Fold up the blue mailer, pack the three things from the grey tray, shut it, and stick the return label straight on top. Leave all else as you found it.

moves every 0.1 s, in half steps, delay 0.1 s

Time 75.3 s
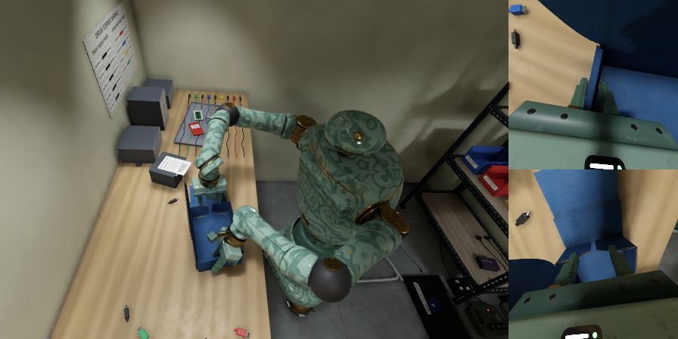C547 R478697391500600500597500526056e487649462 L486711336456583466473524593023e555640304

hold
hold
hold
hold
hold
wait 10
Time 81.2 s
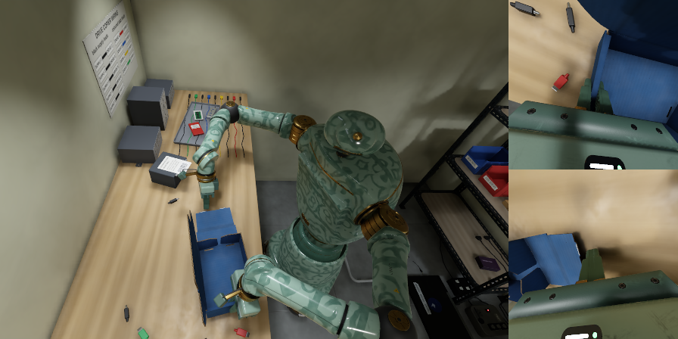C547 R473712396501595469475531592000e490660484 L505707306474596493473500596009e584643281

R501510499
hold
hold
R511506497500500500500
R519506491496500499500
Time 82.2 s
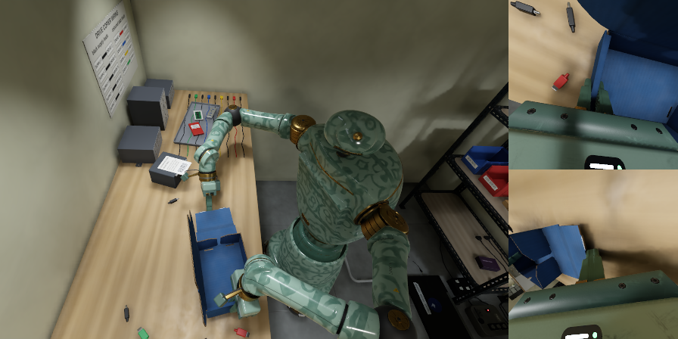C547 R476712392510579440479561576000e493669491 L505707306474596493473500596009e584643281

R506460476466502490500
R511472467483500495500
R512490463
R511512461500500500500e487500469
R510524463504500501500e487500467
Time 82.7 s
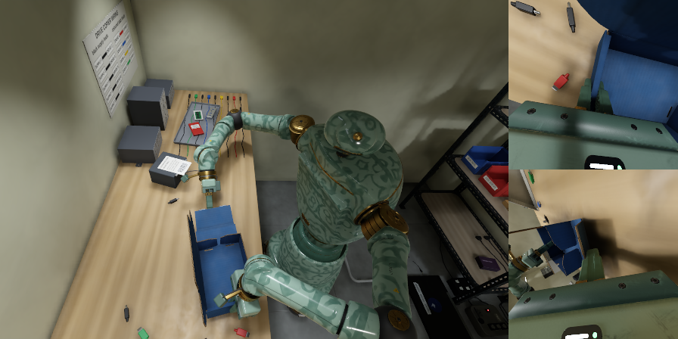C547 R478706384514563424483578561000e496676494 L505707306474596493473500596009e584643281

R507496471509500502500
R505464477510500504515
R507458471503500503500
R509468457494502500536
R509478449489510503500
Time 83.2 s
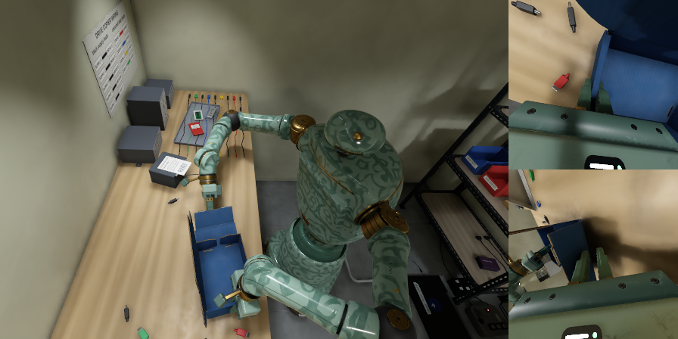C547 R480701376513566426482575564029e492672486 L505707306474596493473500596009e584643281

R509486446485518511520
R510490441487522515500
R513488439491524516509
R516486441500524521500
R513486447510524525490
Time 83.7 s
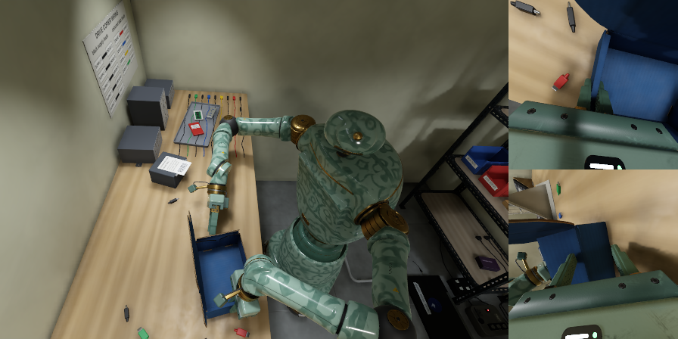C547 R482697360492559420484579559065e490674478 L505707306474596493473500596009e584643281

R512492457521522527500
R508502467531518528491
R506510478540514531500
R504516487547512532500e507420406
R504524490551506527497e518422403
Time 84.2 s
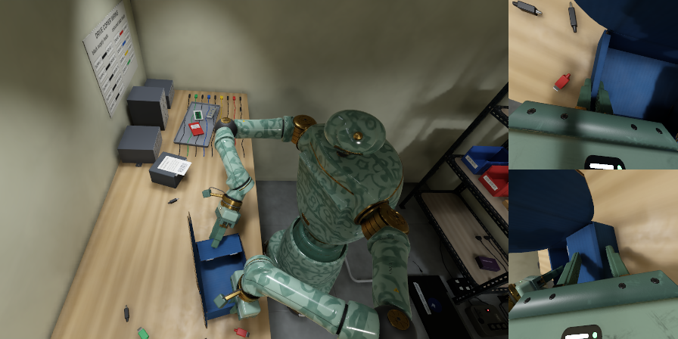C547 R484696352462571441478555581047e487662456 L505707306474596492472501596010e584643281

R502530491555502520500
R500534494557500517500
R499534499557498514500
R497530506553498513497
R496522513546500512492
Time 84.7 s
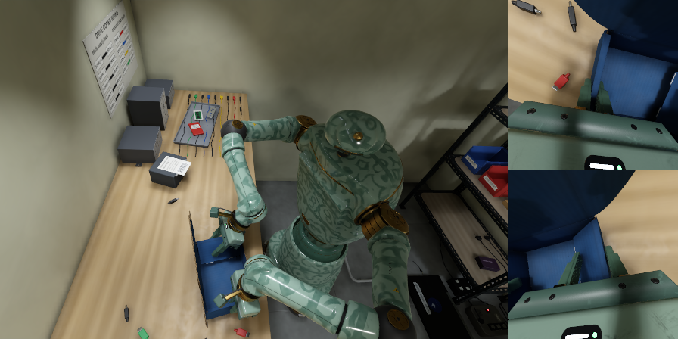C547 R484703351446583484473502596042e495644430 L505707306475596492472500596010e584643281

R496514516534500510497
R498510514522500506490
R496506513503500500490
R498500511486502495490
R498498509476502491490
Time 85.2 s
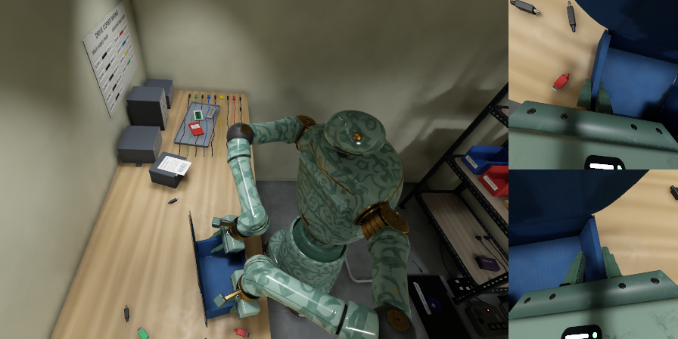C547 R483705354442581498474483595031e501640421 L505707306475596493473500596009e583643281

R499496507473500491490
R499496504483500495480
hold
hold
hold
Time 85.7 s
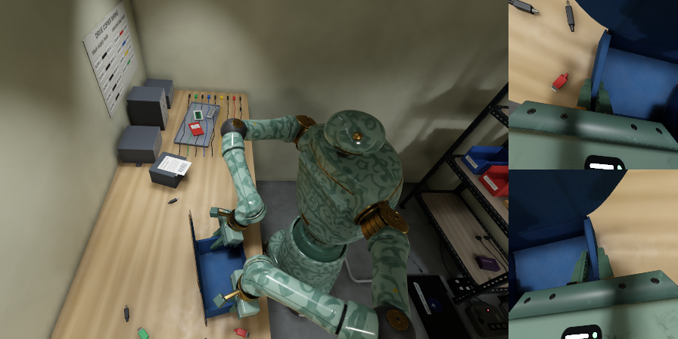C547 R483704354446583485473500596017e495643431 L505707306475597494473499596009e584644281

hold
hold
hold
hold
hold
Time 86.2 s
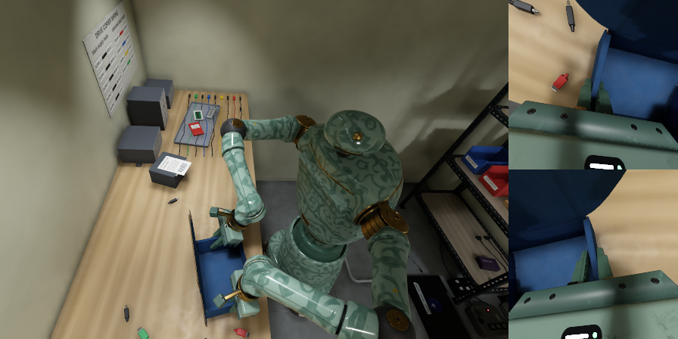C547 R483704355446583484473500596015e495643431 L505707306475597494473499596009e584644281

hold
hold
hold
hold
hold
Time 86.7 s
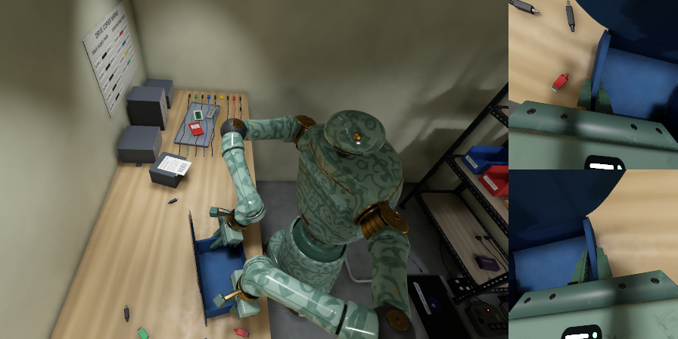C547 R483704355446583485473500596014e495643431 L505707306475597493473499596009e584644281

hold
R500500506494502497500
R500498508484502494500
R498498509484500496500
R498498509491500498500
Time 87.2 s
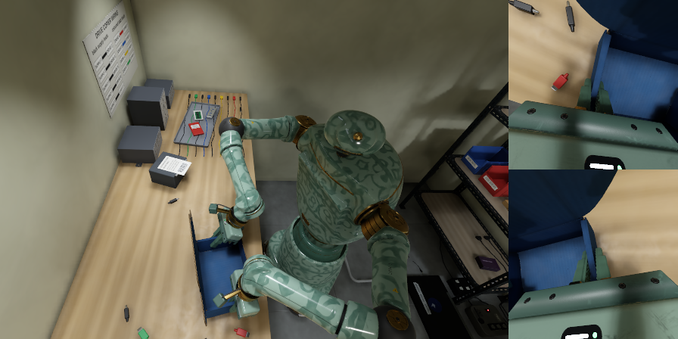C547 R483704356448583478474508596011e493645435 L504707307475597493473500596009e583643281

R500498503504500501500
R500498500516500504500
R499498499513500504500
hold
hold
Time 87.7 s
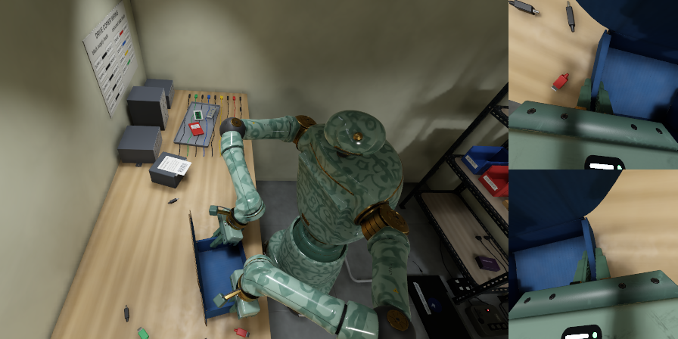C547 R483704355447583483473503596010e494644433 L505707306475597493473500596009e583643281

R493510505526500507503
R490518505546500515505
R492524503537502512500
R494522503522502506500
R495528506
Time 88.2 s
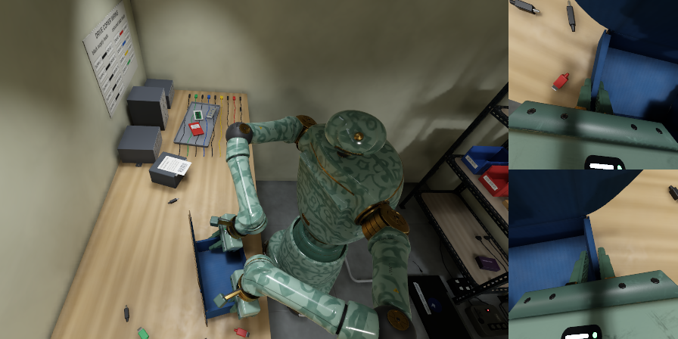C547 R482706356441581501474479594020e500641423 L505707306475596493473500596010e583643281

R496536504
R496538504 L500498500
R497536503504500501497
R496536502
hold
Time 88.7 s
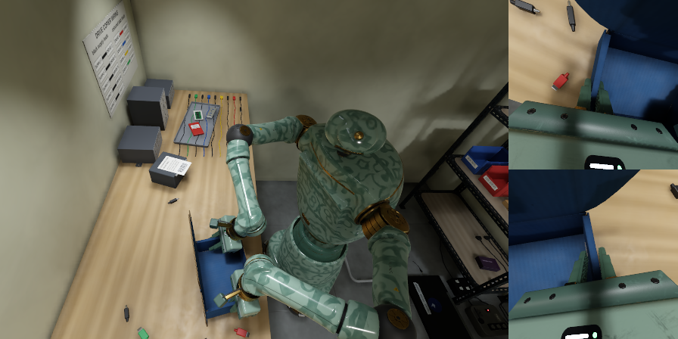C547 R482709356442582502473478594022e500642422 L505707306475596493472500596009e583643281

hold
hold
hold
R494526500503502508508
hold
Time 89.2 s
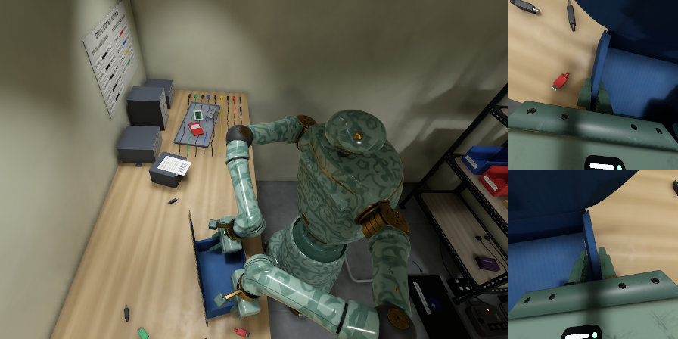C547 R482710356444583503473478594022e500643422 L505707306475596493472500596009e583644281

hold
R494510500502502510518
R494492500
R496458499
R499424501
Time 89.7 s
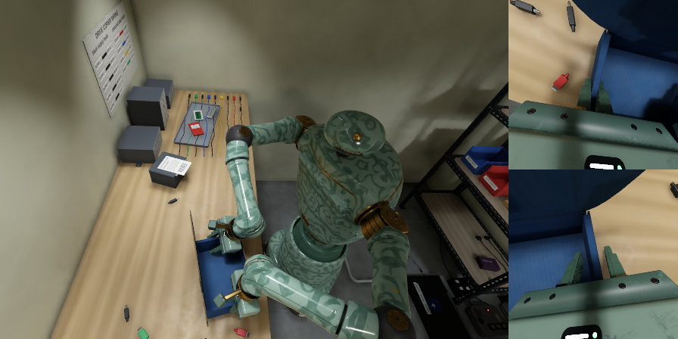C547 R481708356443582505474476593040e501642421 L505707306475596493473500596009e584643281

R502414510499502504500
R498420526499506501500 L502498504
R489434557494522497500 L501500514500498500500
R480448587490536496503 L500498530500496500500
R474466609490540493500 L502498548500496500500
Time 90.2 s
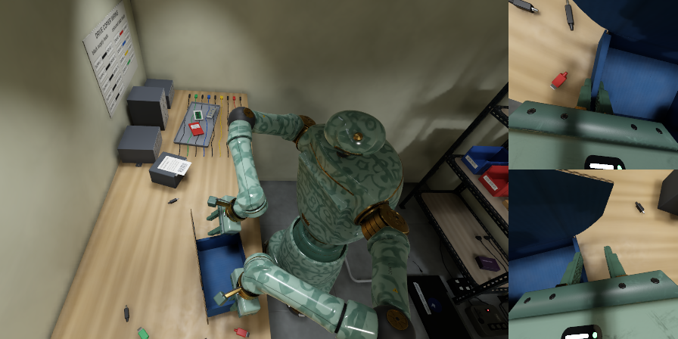C547 R480688365443582508484479597040e501629428 L505707308475597493472500596009e583643281

R471480617491536495504 L504498561500494500500
R473492622491534495500 L503498571500492500500
R472498623493532493503 L502498578500492500500
R472502626494532495500 L502500578503492500500
R473502624494532495504 L502500575503492500500
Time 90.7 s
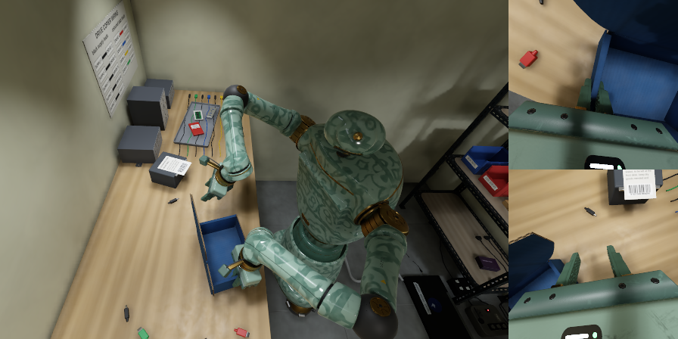C547 R473684397451586517515489598050e495625456 L505706326476597491465500594009e575641286

R473500622493530493500 L502500564500494500500
R472500623493530493503 L502500551500496500500
R472500623494532495500 L503500538501496501500
R473500622494532495504 L503500527
R473498622493532496500
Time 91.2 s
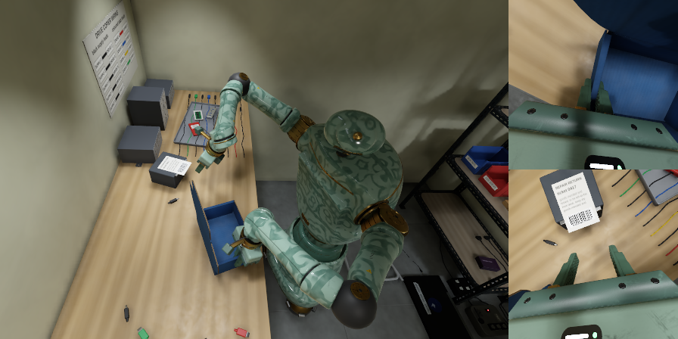C547 R465684431462589523542494591061e497628486 L506707340476596490460500592009e566641292

R473500624493530496503 L502498504500498500531
R473500624494530495500
R472500623494532495504 L500492500500500500500
R470500622493532496500 L501466501
R472500623493532496504 L506440500
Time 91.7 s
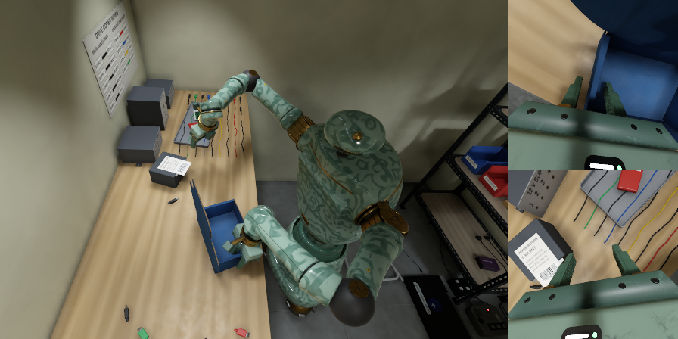C547 R458684464473593525566499575068e508636511 L506705341476597489460500591040e565640293

R473500624494530495500 L514434491506500500500
R472502623494530495500e518516522 L522440476513500501500e550480472
R471512617496530496500e524534530 L532456450526502504500e584506447
R476526613494530497500 L544466431536504508500
R478548610494528497500 L549474423541502508500
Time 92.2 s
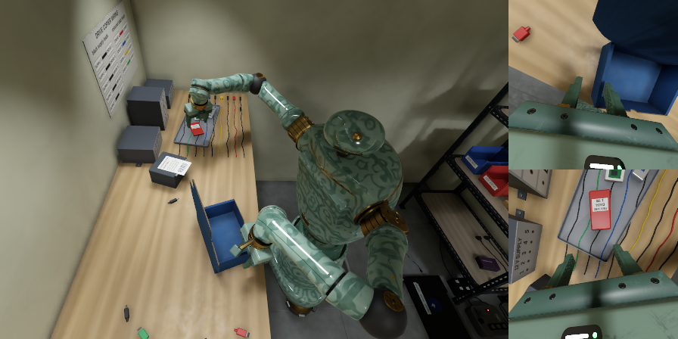C547 R450686496485596523584500554072e517645523 L511690334473596504461486591040e577635287

R479558597497524497500 L550476421543502507500
R487540561499516499500 L549478420540502507500
R495514523 L547478424537502507500
L530486452526502504500
hold
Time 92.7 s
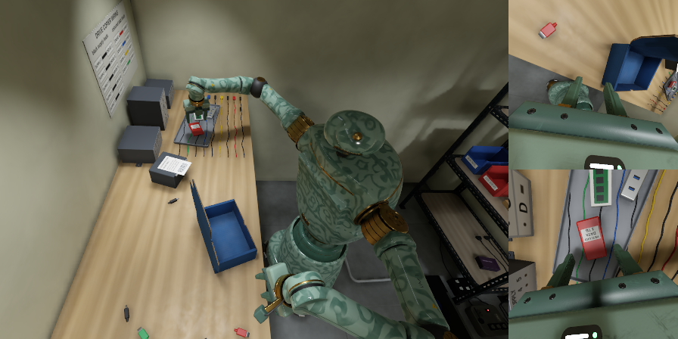C547 R447695513490597522591500541072e520651526 L524683313467586538465451580040e609649274

L499500501
hold
hold
hold
R503498500
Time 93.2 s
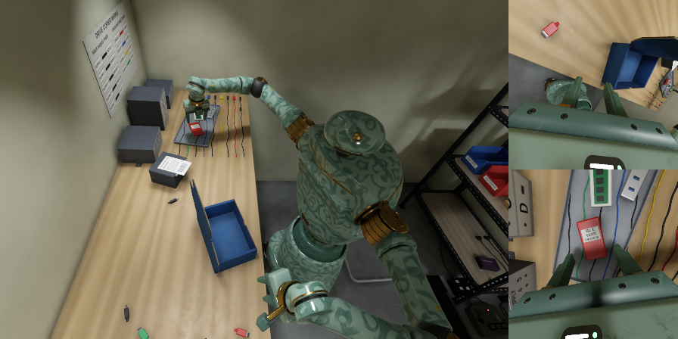C547 R447696513490597522591500541072e520652526 L524683313467586540465450579040e611650274

R504496501
hold
hold
hold
R495528512
R490556523500498500500
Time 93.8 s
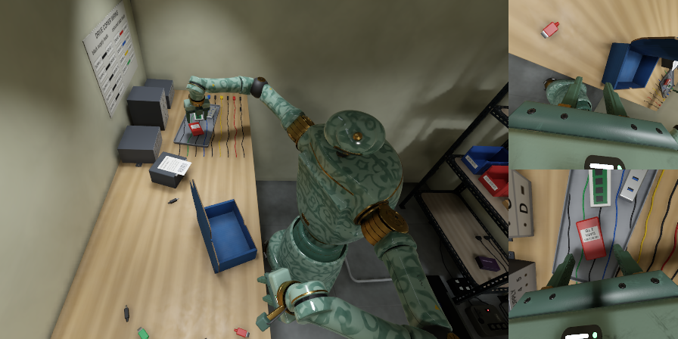C547 R447695513490597522591500541072e520652526 L524683313467586540465450579040e611650274

R490566526
R492558520500498500500
R496544513
R498530509
R499514504
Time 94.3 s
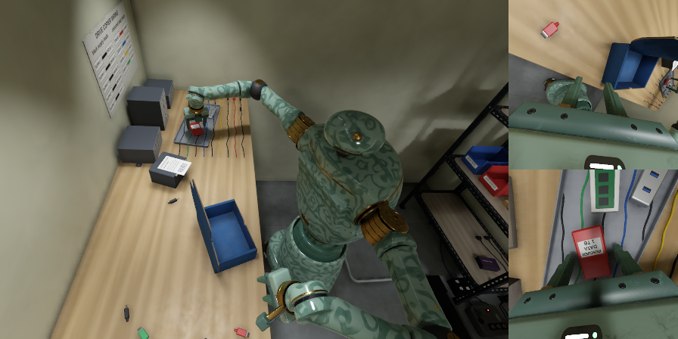C547 R445710518490597522590499543072e520655526 L524683313467586540465450579040e611650274

hold
hold
R501500501499500501476
R501500501
hold
